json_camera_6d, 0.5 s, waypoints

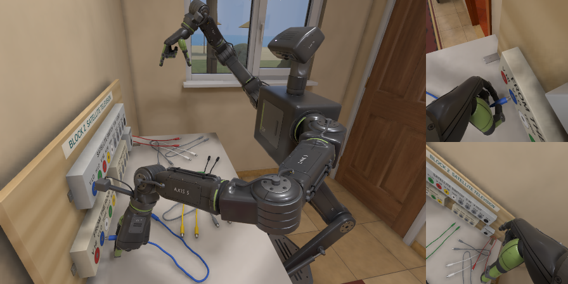R -159 -329 902, -3 89 45, -98 7 -20, 72, tips 15 -12 123, 15 105 124, 6 44 75, -10 40 66, -21 39 60. L -261 268 594, -55 48 69, -8 -85 52, 1, tips 20 -34 106, 20 -56 108, 7 -46 62, -10 -43 56, -22 -42 50. Base. Camera 574, 3 -89 -45
{"right": {"position": [-0.159, -0.329, 0.902], "rotation": [0.207, 0.445, -0.871, -0.978, 0.070, -0.197], "gripper": 0.072, "thumb": [0.015, -0.012, 0.123], "index": [0.015, 0.105, 0.124], "middle": [0.006, 0.044, 0.075], "ring": [-0.010, 0.040, 0.066], "little": [-0.021, 0.039, 0.060]}, "left": {"position": [-0.261, 0.268, 0.594], "rotation": [-0.830, -0.230, -0.508, -0.084, -0.849, 0.521], "gripper": 0.001, "thumb": [0.020, -0.034, 0.106], "index": [0.020, -0.056, 0.108], "middle": [0.007, -0.046, 0.062], "ring": [-0.010, -0.043, 0.056], "little": [-0.022, -0.042, 0.050]}, "base": [0.000, 0.000, 0.000]}

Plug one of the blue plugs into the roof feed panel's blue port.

{"right": {"position": [-0.159, -0.329, 0.902], "rotation": [0.207, 0.445, -0.871, -0.978, 0.069, -0.198], "gripper": 0.072, "thumb": [0.015, -0.012, 0.123], "index": [0.015, 0.106, 0.124], "middle": [0.006, 0.044, 0.075], "ring": [-0.010, 0.040, 0.066], "little": [-0.020, 0.039, 0.060]}, "left": {"position": [-0.270, 0.267, 0.592], "rotation": [-0.828, -0.226, -0.514, -0.091, -0.849, 0.520], "gripper": 0.000, "thumb": [0.021, -0.043, 0.102], "index": [0.021, -0.048, 0.103], "middle": [0.007, -0.046, 0.062], "ring": [-0.010, -0.043, 0.055], "little": [-0.021, -0.041, 0.051]}, "base": [0.000, 0.000, 0.000]}
